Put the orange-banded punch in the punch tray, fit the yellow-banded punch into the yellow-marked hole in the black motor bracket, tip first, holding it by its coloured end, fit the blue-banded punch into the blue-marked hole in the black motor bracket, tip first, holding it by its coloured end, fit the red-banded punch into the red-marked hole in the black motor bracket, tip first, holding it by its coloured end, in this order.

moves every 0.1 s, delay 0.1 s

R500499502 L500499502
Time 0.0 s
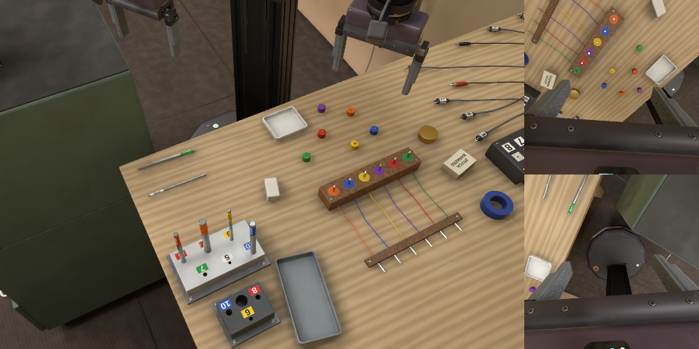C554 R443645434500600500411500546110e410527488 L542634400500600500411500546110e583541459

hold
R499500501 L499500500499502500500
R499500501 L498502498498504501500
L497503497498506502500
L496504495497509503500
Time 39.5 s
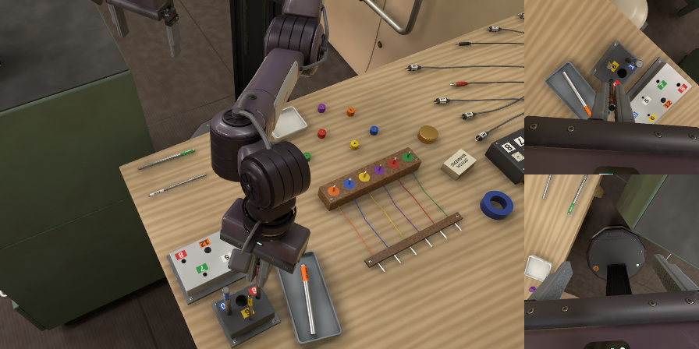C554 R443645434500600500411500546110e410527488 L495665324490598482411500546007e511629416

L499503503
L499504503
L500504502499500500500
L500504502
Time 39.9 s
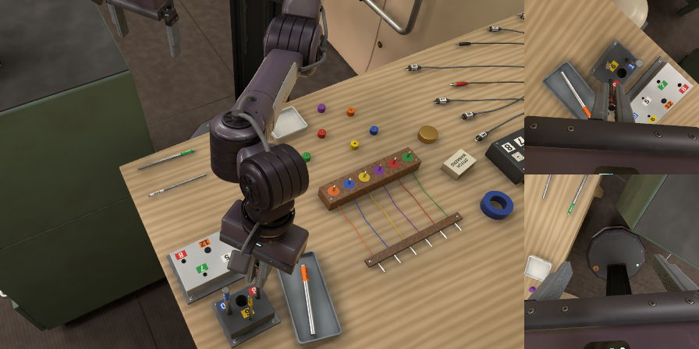C554 R443645434500600500411500546110e410527488 L495667324490598482411500546007e510630417

L500504502
L500504502
L500505502
L500505502
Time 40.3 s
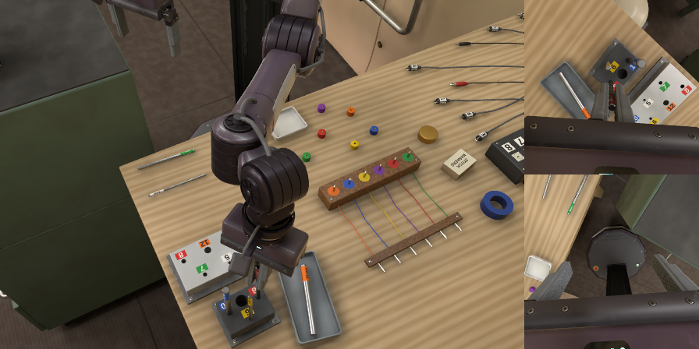C554 R443645434500600500411500546110e410527488 L495669324490598481411500546007e510631418

L500504502
L500503502
L500503502
L500504502
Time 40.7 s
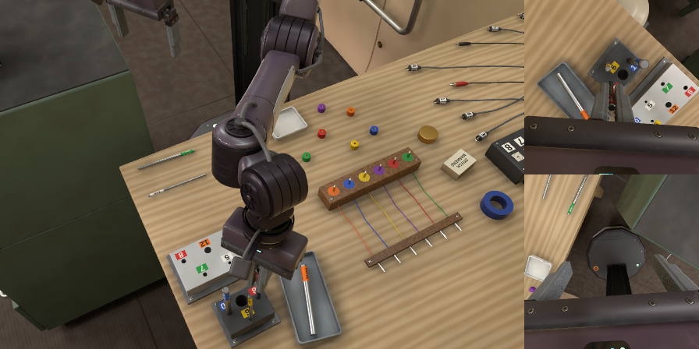C554 R443645434500600500411500546110e410527488 L495672324490598481411500546007e509631418

L500504502
L500502502
hold
hold
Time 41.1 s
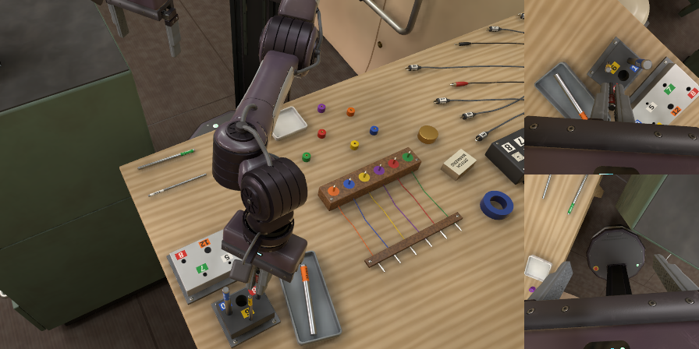C554 R443645434500600500411500546110e410527488 L495674324490598481411500546007e509632419

L500499502500500500515
hold
hold
hold
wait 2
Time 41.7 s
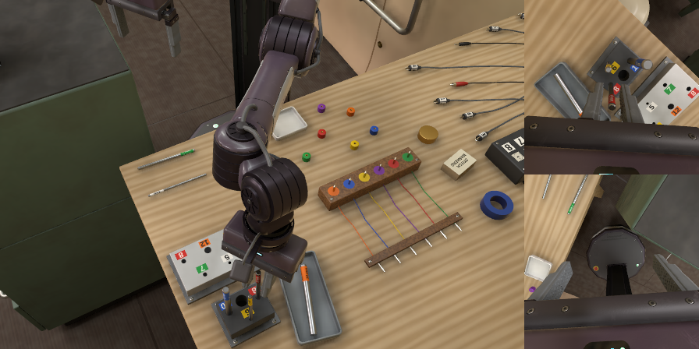C554 R443645434500600500411500546110e410527488 L495674324490598481411500546022e508632419

hold
hold
L500493502
L500487502
L500477501
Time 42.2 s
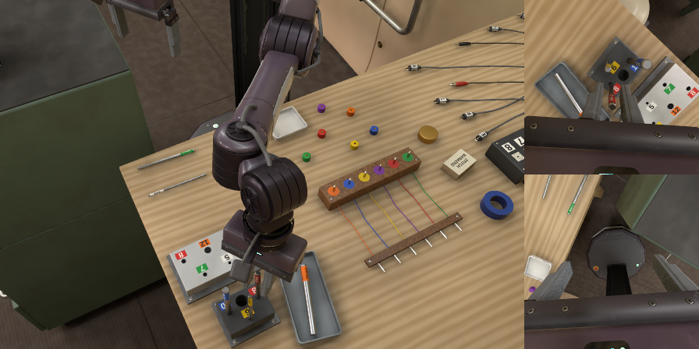C554 R443645434500600500411500546110e410527488 L495673324490598481411500546022e509632419

L500469501
L500465502
L500467502
L500475502
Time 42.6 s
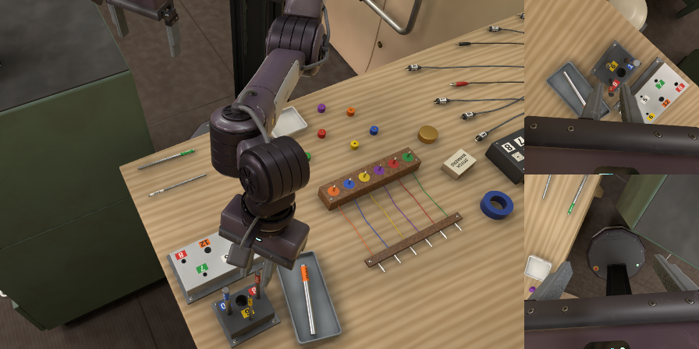C554 R443645434500600500411500546110e410527488 L495661324490598481411500546022e512629416

L500484502
L500492502
hold
hold
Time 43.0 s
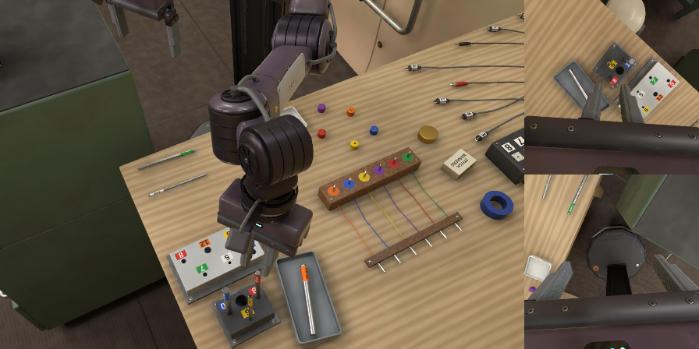C554 R443645434500600500411500546110e410527488 L495654324490598481411500546022e514627414

hold
hold
hold
hold
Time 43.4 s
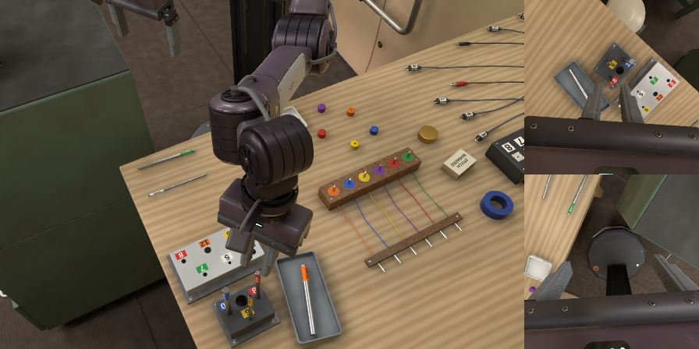C554 R443645434500600500411500546110e410527488 L495654324490598481411500546022e514627414

hold
hold
hold
hold
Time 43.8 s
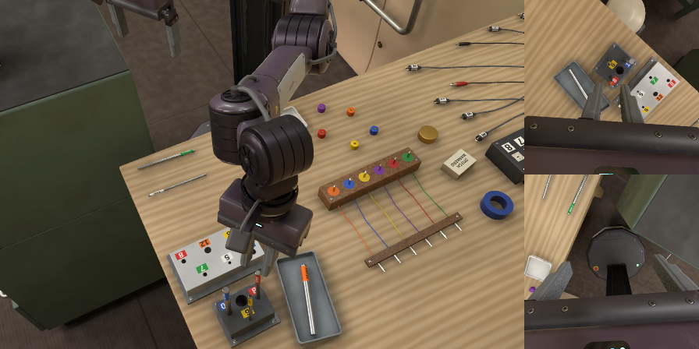C554 R443645434500600500411500546110e410527488 L495654324490598481411500546022e514627414

done
